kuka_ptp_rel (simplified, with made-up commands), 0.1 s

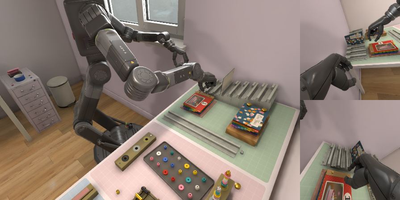R joints 25 56 -44 95 41 -32 26, 513 -317 95, 20 9 -98, 95 21 21, 10, tips 15 28 124, 15 63 125, 6 43 74, -10 40 65, -21 39 59. L joints 41 21 -58 86 52 -44 16, 491 -41 116, -6 -37 -93, -80 58 -18, 31, tips 15 -24 124, 21 -70 125, 4 -69 125, -12 -70 122, -28 -72 109. Torso joints 394. Base. Camera 1 -998 644, 21 77 -60, 95 -31 -7

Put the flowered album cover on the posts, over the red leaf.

R: PTP_REL {A1 -3.83, A2 -0.18, A3 4.30, A4 1.08, A5 -2.21, A6 1.01, A7 6.04}
R: GRIP(9.4)
R: SET_index({index_x -0.3, index_y 1.5, index_z 0.5})
R: SET_ring({ring_x -0.1, ring_y 0.0, ring_z 1.0})
R: SET_little({little_x 0.0, little_y 0.0, little_z 1.6})
